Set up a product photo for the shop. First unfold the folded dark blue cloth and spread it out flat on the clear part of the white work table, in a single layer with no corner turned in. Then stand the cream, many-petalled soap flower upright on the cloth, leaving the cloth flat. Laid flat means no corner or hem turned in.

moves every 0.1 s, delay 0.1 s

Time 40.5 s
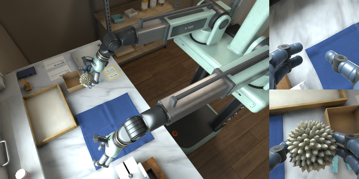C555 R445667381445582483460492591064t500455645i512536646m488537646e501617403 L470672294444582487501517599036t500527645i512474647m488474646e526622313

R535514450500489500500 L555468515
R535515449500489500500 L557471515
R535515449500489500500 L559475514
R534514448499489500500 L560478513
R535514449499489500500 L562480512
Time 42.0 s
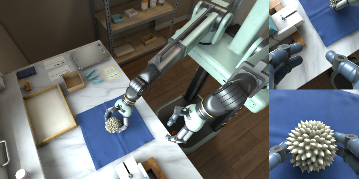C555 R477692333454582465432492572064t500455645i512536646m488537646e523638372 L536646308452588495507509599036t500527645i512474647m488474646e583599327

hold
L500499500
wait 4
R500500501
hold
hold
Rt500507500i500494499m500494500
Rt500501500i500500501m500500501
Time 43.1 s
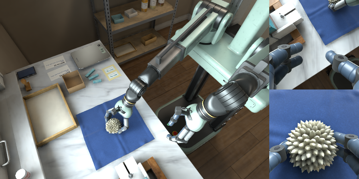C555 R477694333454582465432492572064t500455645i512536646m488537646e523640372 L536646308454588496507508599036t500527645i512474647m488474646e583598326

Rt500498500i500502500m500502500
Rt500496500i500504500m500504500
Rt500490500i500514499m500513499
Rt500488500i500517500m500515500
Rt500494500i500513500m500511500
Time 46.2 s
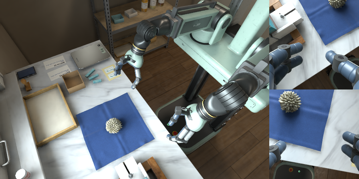C555 R491655373465590472430495571090t500446645i512553647m488553647e533605404 L536646308454588496507508599036t500527645i512474647m488474646e583598326

hold
hold
hold
hold
hold
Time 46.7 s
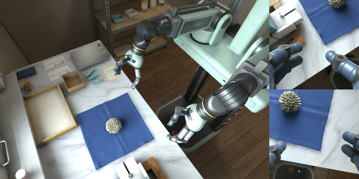C555 R491655373465590472430495571090t500446645i512553647m488553647e533605404 L536646308454588496507508599036t500527645i512474647m488474646e583598326

done
